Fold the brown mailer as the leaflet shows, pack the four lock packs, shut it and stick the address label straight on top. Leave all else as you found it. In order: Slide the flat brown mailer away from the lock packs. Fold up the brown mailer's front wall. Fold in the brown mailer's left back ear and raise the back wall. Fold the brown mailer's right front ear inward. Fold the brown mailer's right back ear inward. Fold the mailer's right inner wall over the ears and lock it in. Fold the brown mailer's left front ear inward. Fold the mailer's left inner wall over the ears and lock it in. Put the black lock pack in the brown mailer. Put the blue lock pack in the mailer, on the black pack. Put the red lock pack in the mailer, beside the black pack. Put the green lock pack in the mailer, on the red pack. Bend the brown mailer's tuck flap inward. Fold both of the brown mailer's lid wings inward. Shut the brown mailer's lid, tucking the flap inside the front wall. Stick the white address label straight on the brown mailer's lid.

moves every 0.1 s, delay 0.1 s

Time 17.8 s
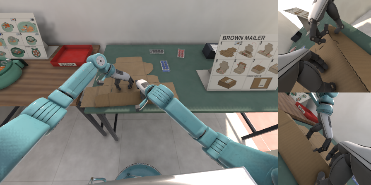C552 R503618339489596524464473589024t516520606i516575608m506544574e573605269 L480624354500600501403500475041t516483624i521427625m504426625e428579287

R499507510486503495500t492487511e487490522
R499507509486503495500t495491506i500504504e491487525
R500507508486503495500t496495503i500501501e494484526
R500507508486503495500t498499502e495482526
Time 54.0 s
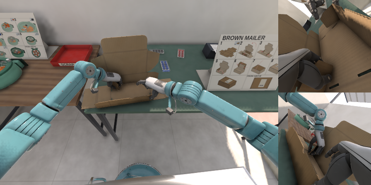C552 R509607336461587531432450554058t515497625i515596625m506544574e605589271 L466625356493598517411501455000t517461622i522445619m504450612e415585277

R499502503500500500500
Rt500501500
hold
hold
R517499497498500498500t499500500i500493499
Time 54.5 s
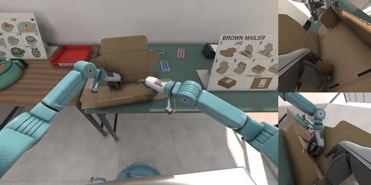C552 R509607336461587532432450554058t515497624i515596625m506544574e604590271 L466625356493598517411501455000t517461622i522445619m504450612e415585277

R535497494497501497500t500499500i500488490
R544498502497501497500t500499500i500487485
R543501513497500496500i501489485
R537506527496500496500t500504501i500496498
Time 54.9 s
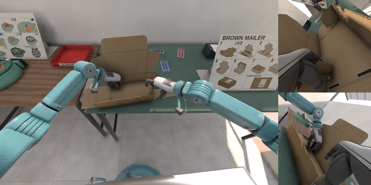C552 R520606335464589530431454556052t515496624i515582616m506544574e614583268 L466625356493598517411501455000t517461622i522445619m504450612e415585278

R531513535496501496500t500516501i500495503m500500498
R526518540497501496500t500504500i500497497m500500499
R522521541497501496500t500503498i500500495m500500501
R520522542497501497500t500503492i500501496m500500501
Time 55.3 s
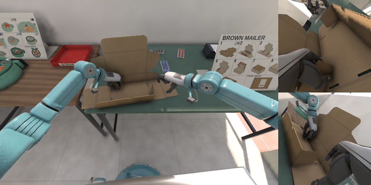C552 R535610347470592526429460558038t515506625i516575612m506544573e618574272 L466625356493598517411501455000t517461622i522445619m504450612e415585277

R518522543497501498500t501512484i500499499
R513520544502501503500t501512484
R508517545509502509500t500509490
R500513546512503512500t499504502i501492498m500500498
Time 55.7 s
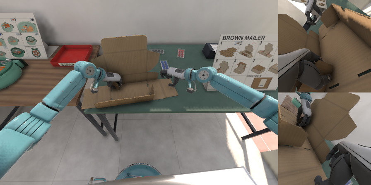C552 R542619364470592524430462560028t516516611i516575608m506544574e611576280 L466625356493598517411501455000t517461622i522445619m504450612e415585277

R491510543511503512500t500497501i500499500m500500501
R483506526507502508500t500500498i500501500m500500501
R480504508t501506495i501497499m500500499
R479502499t501512494i502491496m500500497
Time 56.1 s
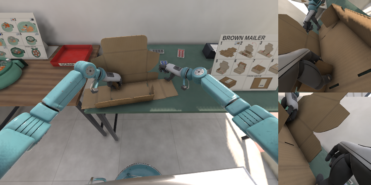C552 R538622380457582538439443555025t516518608i517573607m506544575e595586284 L466625356493598517411501455000t517461622i522445619m504450612e415585277

R481502496501500499500t500500499i499502501m500500501
R491502486503498497500m500500502
R502502475505495495500
R502502470507492494500i500503500
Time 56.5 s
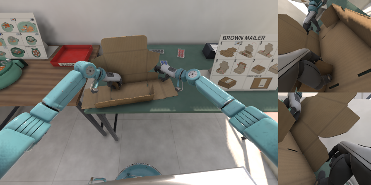C552 R532622377458582539438443553020t516522606i517571607m506543574e596587283 L466625356493598517411501455000t517461622i522445619m504450612e415585277

R495501471508489494500e516501484
R487501475508486495500e507503490
R482501480508484495500
R475502487508483496500
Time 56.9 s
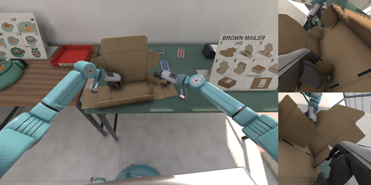C552 R530621364459580543425443534024t516520607i516574608m506544575e603588276 L466625356493598517411501455000t517461622i522445619m504450612e415585277

R470502493507483496500
R467502502506483497500
R466502510505483498500
R468501519504485498500
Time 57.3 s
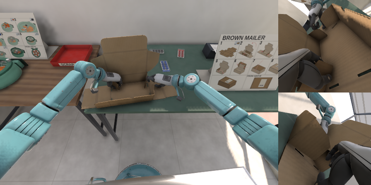C552 R517621361452578540417445508024t516520607i517574607m506544575e592590282 L466624356493598517411501455000t517461622i522445619m504450612e415585277

R473501524504487498500
R484501518502492499500
hold
R500502503
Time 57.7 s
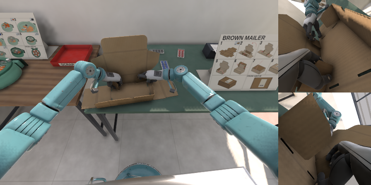C552 R508621368447577536416446492024t516520607i517574607m506544575e580587291 L466624356493598517411501454000t517461622i522444619m504450612e415585277

R501502501 Li500504498
R510502492498506500500
R520503482496511500500e538509474
R526503481495514500500m500500499e542505472 Lt499496499
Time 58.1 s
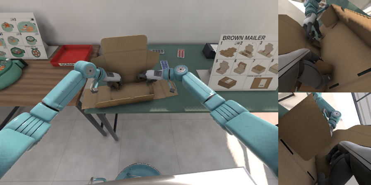C552 R511621365450578538416446498024t516520607i517574607m506544575e588589286 L466624356493598517411501454000t517460622i522444619m504450612e415585277

R525501488495514501500e536500477 L497517500
R522501494494514500500 L497512500
R521501498494513499500 L497505500
R525497504493508495500m500500501 L497499500
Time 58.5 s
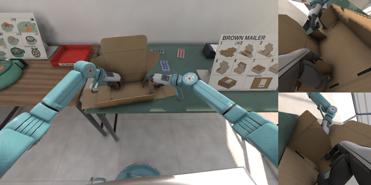C552 R520621360457580541417447516024t516520607i517574607m506544574e599588279 L466624356493598517411501455000t517460622i522444619m504450612e415585277

R531493509492503491500 L498494501
R534490512491500488500 L499494501
R535493510490500488500 L500499501i500503499
R536495510491500488500 L500507500
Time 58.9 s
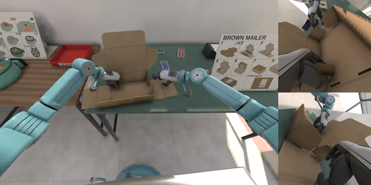C553 R533619362469589535413459528024t516520607i517574607m506544575e606580280 L465622355492598516411500454000t517462622i522445619m504449613e414584277

R537498510491500487500 L500514500
R536499510491500487500 L500519500
R534500509491500489500 L499519501
R522501506494500493500 L499518500
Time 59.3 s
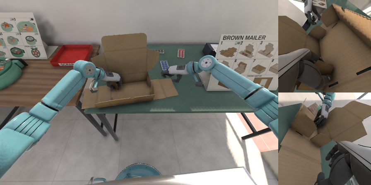C552 R551618366488597521407481532024t516520607i517574607m506544575e608571287 L466624356492598516411501454000t517462622i522445619m504450612e415585277

Lt499496499
hold
L498518500i500504498
hold
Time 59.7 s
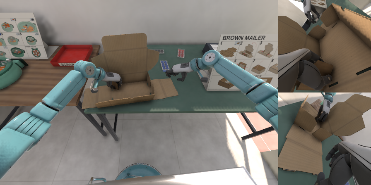C552 R554618367492598518407486533024t516520607i517574607m506544575e607570288 L466625356492598516411500454000t517462622i522445619m504450612e415585278

R500511502
R500527503
R500534502
R498527502e493507501
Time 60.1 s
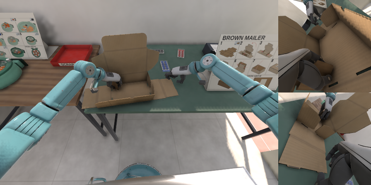C552 R554624367492598518407486533024t516520607i517574607m506544575e606572288 L466625356492598516411500454000t517462622i523446619m504450612e415585278

R495516501
R492507501
R490507499
R489506499t502499501
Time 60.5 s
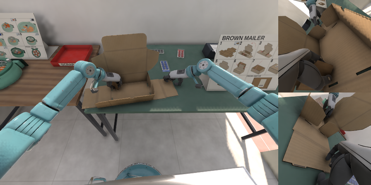C552 R552629367492598518407486533024t515520606i517574607m506544575e604574288 L466625356492598516411500454000t517462622i523446619m504450612e415585278

R491506499
hold
Rt503500501
Rt504500501
hold
R496507500t505501501
hold
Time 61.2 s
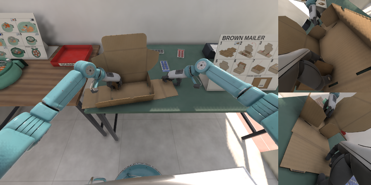C552 R551628367492598518406487533025t515519606i517574607m506544575e604574288 L466625356492598516411500454000t517462622i523446619m504450612e415585278

R496506500
R495504500t505501501
R495501500
R494498499t506502500
R494495499
R494493500t505504498
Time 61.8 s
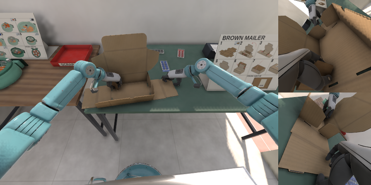C552 R550627366492598518406487533027t517517608i517574607m506544575e604574288 L466625356492598516411500454000t517462622i523446618m504450612e415585278

R493491501t504505498
R491487500500499501500
R488482499500497502500t504506497
R485479498500497503500t504507497
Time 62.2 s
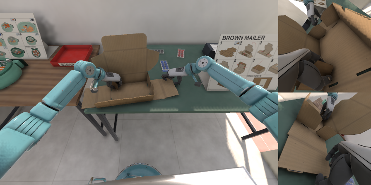C552 R550622366492598519406486531027t517516608i517574607m506544575e605572288 L465625356492598516411500454000t517463622i523446618m504450612e415585278

R482480498500497503500t504507497
R479483497500496502500
R478486497499496501500t503505498
R479488497499496501500t502504499
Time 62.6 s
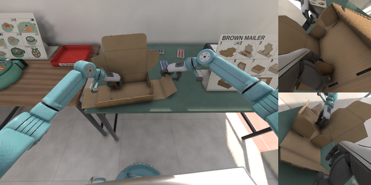C552 R545614365488597519405483527023t519520605i517574607m506544575e605570290 L466625356492598516411500454000t517462622i523446618m504450612e415585278

R481487498499496500500t501502500
R483484499500496499500t497498502
R485485499500496499500t496496502
R490492500499497499500
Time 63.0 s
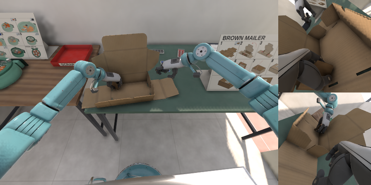C552 R536607363488598518403484520021t519523605i517574607m506544575e602568293 L466625356492598516411500454000t517462622i523446618m504450612e415585278

hold
R499502502
hold
hold
R518502505
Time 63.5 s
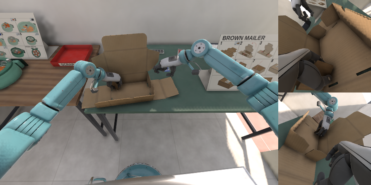C552 R535605363488598517403485519024t516520606i517574607m506544575e602567294 L466625356492598516411500454000t517462622i523446618m504450612e415585278

R536503508e514495493
R543508509e514496492
R539516509e508500493
R527528507e501507495
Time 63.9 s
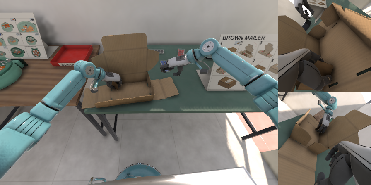C552 R546606365488598517403485519024t516520606i517574607m506544575e605566292 L466624356492598516411500454000t517462622i523446618m504450612e415585278

R515539505500501500500e497513496
R505544504500508499500e497516494
R501543504499514498500
R498533503499511498500
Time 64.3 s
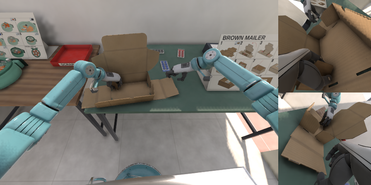C552 R554620366489598517404485523024t516520606i517574607m506544575e605571289 L466624356492598516411500454000t517462622i523446618m504450612e415585277

R496522502
R494512501
R492507500
R489507499
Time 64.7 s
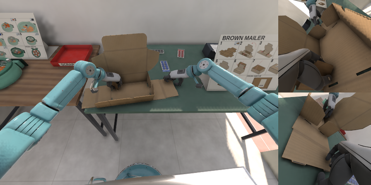C552 R553629367492598518406486532024t516520606i517574607m506544575e604574288 L466625356492598516411500454000t517462622i523446618m504450612e415585278

R489506499t501499501i499500501
R492506500
Rt502499501
Rt503500501
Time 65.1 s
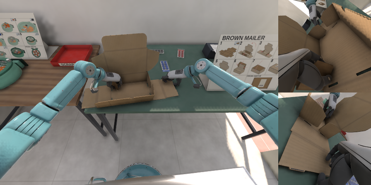C552 R550628367493598518406487532025t515519606i516574608m506544575e603574289 L466625356492598516411500454000t517462622i523446618m504450612e415585278

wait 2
R496504500t504500501i500501500
R496500500
R496497500t504501501
R496495500500500501500
R495493500
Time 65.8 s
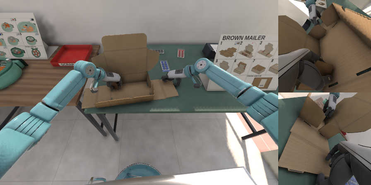C552 R550628366492598518406487532026t516518607i516575608m506544575e603574288 L466625356492598516411500454000t517462622i523446618m504450612e415585278

R495492500t504503499i500499500
R493487500500499501500
R491482499500498502500t504504498
R487480499500497503500
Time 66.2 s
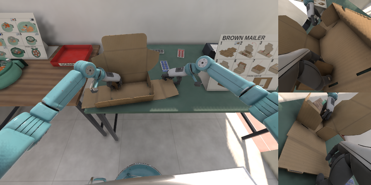C552 R549623366492598518406486532026t516518607i516574608m506544575e605573288 L466625356492598516411500454000t517462622i523446618m504450612e415585278

R485481498500497503500t504504498
R483483498500496502500
R482484498500496501500
R481485498499495500500e496492508
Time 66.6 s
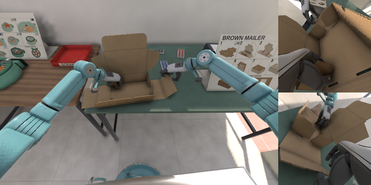C552 R544614365488597519405483527023t518521605i516574608m506544575e605570290 L466625356492598516411500454000t517462622i523446618m504450612e415585278

R482485497499495499500
R482485497499495499500t501501501
R483486498499496499500t500500501
R489491500t499500501
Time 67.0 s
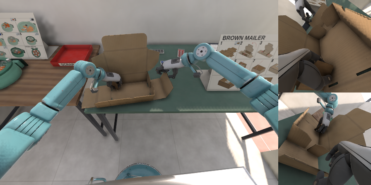C552 R537607363488598517403484520023t519521606i516574608m506544575e603567293 L466625356492598516411500454000t517462622i523446618m504450612e415585278

Rt499500500
R499501502t498500500
hold
Rt498500500
R493497501500499499500
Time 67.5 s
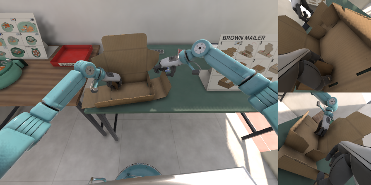C552 R535605363488598517403484519023t517520606i516574608m506544575e602567294 L466625356492598516411500454000t517462622i523446618m504450612e415585278

R482490499500497498500
R473485497499496498500
R469485497499496497500
R467488496499496496500t501500500
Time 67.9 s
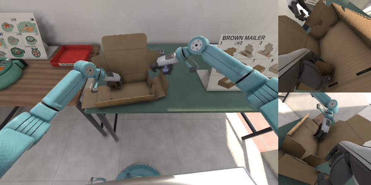C552 R527600361489598516402487515024t516520607i516574608m506544575e597564298 L466625356492598516411500454000t517462622i523446618m504450612e415585278

R466491496499496496500t501500499
R465496496499496495500
R464500495499496495500t502500500
R471502496499496496500t503499500
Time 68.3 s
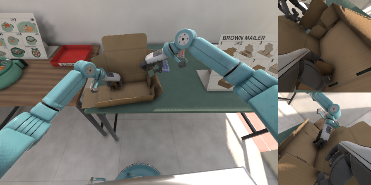C552 R515596359494599515401493510024t516520606i516574608m506544575e590563302 L466625356492598516411500454000t517462622i523446618m504450612e415585278

hold
R505495503499501500500e505494500
R523481506497505503500e518490497
R535473508495507506500t501500500e526489494
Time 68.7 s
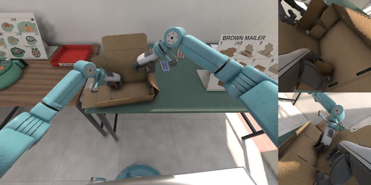C552 R510594358497599513400496508025t519519606i516574608m506544575e588560304 L466625356492598516411500454000t517462622i523446618m504450612e415585278

R542473508494508506500
R545481508494508506500t498501501
R548490508494508506500
R539498507495506504500t497501500
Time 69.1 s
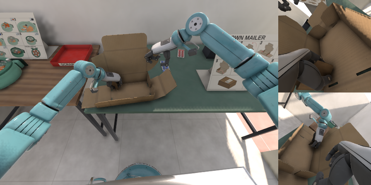C552 R525584360490599507402489519025t519519606i516574608m506544575e596557301 L466624356492598516411500454000t517462622i523446618m504450612e415585278

R519500504497503502500
R504501503
hold
hold
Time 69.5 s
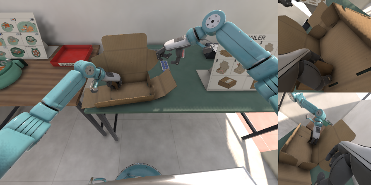C552 R535583361486599504404486525024t516520606i516574608m506544575e602557298 L466624356492598516411500454000t517462622i523446618m504450612e415585278

hold
Rt501498504i500504506m500500504
Rt502490513i500513514m499501520
Rt501480517i502524515m498522541
Rt497473511i504525508m498555543
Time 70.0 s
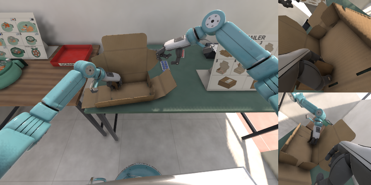C552 R535583361487599504404486525035t518514616i516584619m506543589e601557298 L466624356492598516411500454000t517462622i523446618m504450612e415585278

Rt500479504i505516502m499553527
Rt500489500m500535508
Rt499496499m500518500
Rt498498500
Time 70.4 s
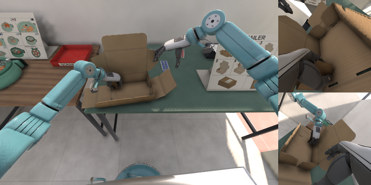C552 R535583361487599504404486525096t517490624i521606624m504597626e602557298 L466624356492598516411500454000t517462622i523446618m504450612e415585278

hold
hold
hold
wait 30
R518511498500501502500t500504501i500496501m500498500
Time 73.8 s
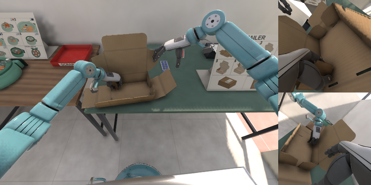C552 R535583361487599504404486525096t515488623i521605624m504607625e602557298 L466624356492598516411500454000t517462622i523446618m504450612e415585278

R537520494501502504500t500512501i500491501m500493500
R547524492501502504500t500517501i500486500m500488500
R546522492501502504500t500514501i500488500m500488500
R541522496500504503500t500513500i500489500m500488500 Lt500497500
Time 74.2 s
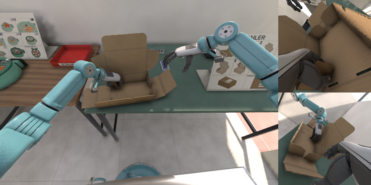C552 R550590357482598506406481527078t515502624i521592625m504597625e610560290 L466624356492598516411500454000t517462622i523446618m504450612e415585278

R536523501500505501500t500513500i500487500m500488500e516501482
R528528502499505500500t500512500i500488500m500488500
R520534501499504500500t500510500i500488500m500488500
R509541500500502501500t500502500i500495500m500488500
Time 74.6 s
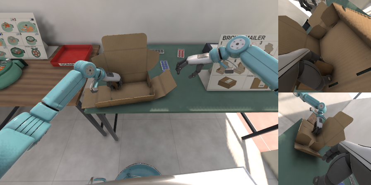C552 R564602356480598507408479533045t515518624i521576625m504580625e618563281 L466625356492598516411501454000t517462622i523446618m504450612e415585278

R498543499501500503500t500502500i500496500m500495500
R483537499503498507500t500502500m500496500
R473525499504496511500i500497500m500499500
R470505501504493513500t500501500i500499500m500498500
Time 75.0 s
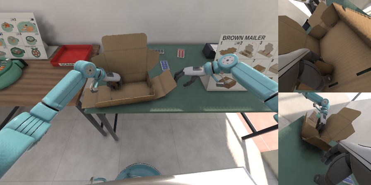C552 R560615356473596510410471531038t515520624i521572625m504573625e616570279 L466624356492598516411500454000t517463622i523446618m504450612e415585278

R471488502503491512500t500504500i500497500
R471480502502490511500t500501500i500501500
R470480502502489510500
R467484501502490510500e483502514 L498513500
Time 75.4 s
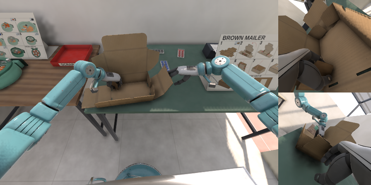C552 R548610355455589509413454518034t515522625i521571625m504572625e610575282 L466624356492598516411500454000t517463622i523446618m504450612e415585278

R465487500501491509500e482503514 L498509500
R464490499500492508500e480505513 L499504500
R462493498500492507500e479507512 L499500500
R461497498500494504500e478505512 L499500500
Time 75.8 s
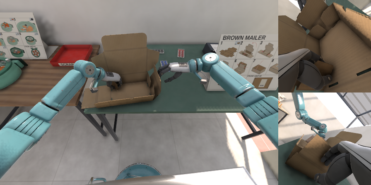C553 R533604354444583504418444506035t515522624i521571625m504572625e602577287 L466624355492598515411500454000t517463622i523446618m504450612e415585277

R462502498501495501500e478504511 L499500500
R467506499503496499500e481502509
R474509500505496496500
R482510502508497492500i500503501
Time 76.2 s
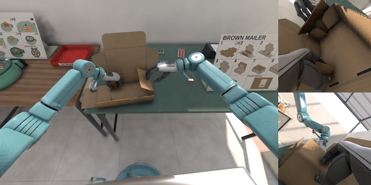C553 R517605353443582502418443497034t515522624i521570625m504572625e592578292 L465624355492598516411500454000t517464623i523447618m504450612e414585277

R487512503510497488500i500503501
R491511503512498486500i500502501
R493510502512499486500
R495513502513500487500
